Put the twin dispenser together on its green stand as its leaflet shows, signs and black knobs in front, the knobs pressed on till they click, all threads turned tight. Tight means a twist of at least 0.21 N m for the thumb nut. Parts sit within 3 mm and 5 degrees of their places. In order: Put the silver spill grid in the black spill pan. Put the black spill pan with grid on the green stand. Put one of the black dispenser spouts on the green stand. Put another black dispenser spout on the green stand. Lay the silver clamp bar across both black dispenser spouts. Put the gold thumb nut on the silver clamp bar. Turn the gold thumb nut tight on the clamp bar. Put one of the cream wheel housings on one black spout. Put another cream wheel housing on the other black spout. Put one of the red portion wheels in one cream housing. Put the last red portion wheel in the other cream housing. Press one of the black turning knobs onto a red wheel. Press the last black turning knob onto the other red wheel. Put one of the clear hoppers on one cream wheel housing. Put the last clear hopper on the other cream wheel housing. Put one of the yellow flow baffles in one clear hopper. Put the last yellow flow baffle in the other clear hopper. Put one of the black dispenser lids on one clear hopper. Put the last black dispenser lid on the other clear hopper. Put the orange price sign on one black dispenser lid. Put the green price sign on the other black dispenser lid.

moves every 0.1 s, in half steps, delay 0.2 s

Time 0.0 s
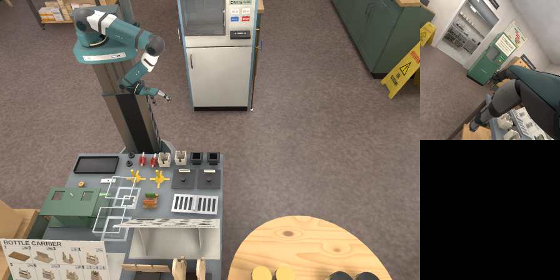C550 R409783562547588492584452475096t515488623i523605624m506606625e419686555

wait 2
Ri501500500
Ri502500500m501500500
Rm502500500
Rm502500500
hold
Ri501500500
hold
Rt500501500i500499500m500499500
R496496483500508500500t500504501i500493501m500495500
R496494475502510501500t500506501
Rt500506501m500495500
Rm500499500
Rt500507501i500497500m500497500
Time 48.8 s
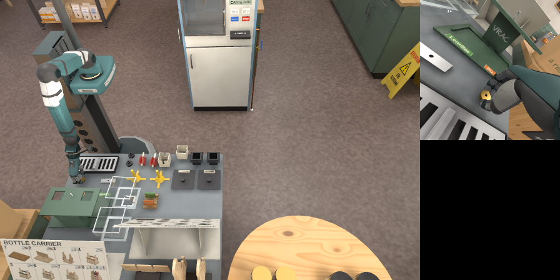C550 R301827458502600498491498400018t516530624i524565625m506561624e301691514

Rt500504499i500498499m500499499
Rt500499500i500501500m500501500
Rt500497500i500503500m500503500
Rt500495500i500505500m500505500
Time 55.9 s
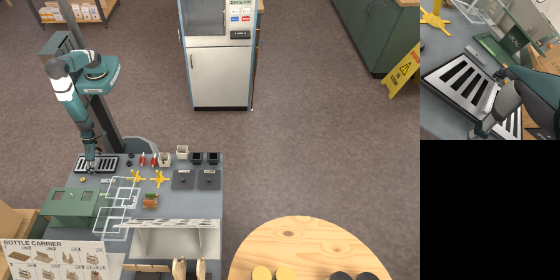C550 R315828483500600500497500400096t515477617i522617618m504618619e312686515

R500500500
Rt500503502i500494503m500494503
Rt500505503
Ri500495503m500495503
Ri500497502m500496503
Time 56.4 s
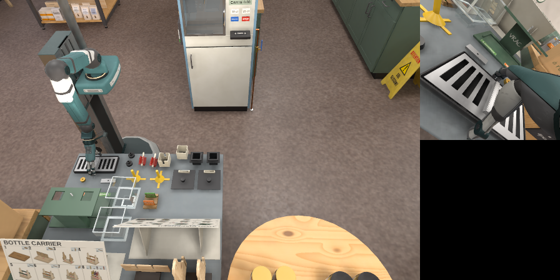C550 R316829483500600500497500400096t515477617i522616618m504616619e312688514

Ri500497502m500496503
Rt500501501i500496503m500495503
Rt500505503i500498502m500494502
Rt500504502i500500499m500494500
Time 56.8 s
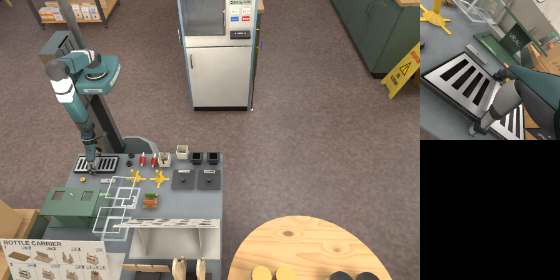C550 R316829483500600500497500400096t515481620i522610622m504610624e312688514

Rt500501500m500499500
Rt501511503i499491503m500499500
Rt501512504m500499501
Rt500511504m500498501
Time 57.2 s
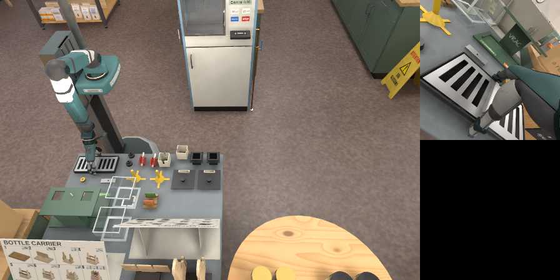C550 R316828482500600499497500400096t515481620i522611622m504606625e312688515

hold
Rt500512504i500493503m500498500
hold
Rt500509503i500495502m500499500
Rt500502501i500499501
Rt500498499i500501500m500501500
Rt500496498i500503499m500503499
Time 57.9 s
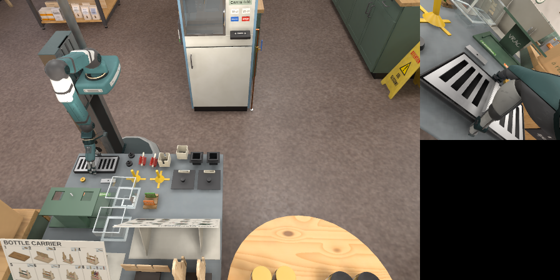C550 R316828483500600499497499400096t514481620i521610623m504606625e312688515

Rt500495496i500505497m500505497
Rt500493495i500509493m500510494
Rt500498498i500510492
Ri500505495
Rt500502501i500499500
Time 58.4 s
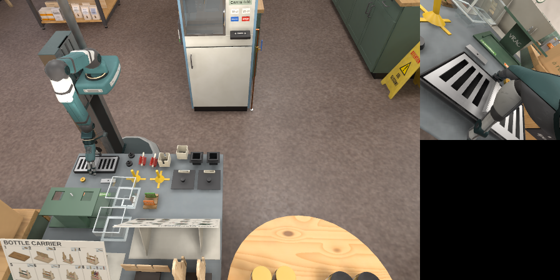C550 R316829483500600500497500400096t515475617i521615620m504611622e312688514

R500502500
Rt501504502i500495503m500495503
R500502500t501506503i500495503
Ri500496503m500495503
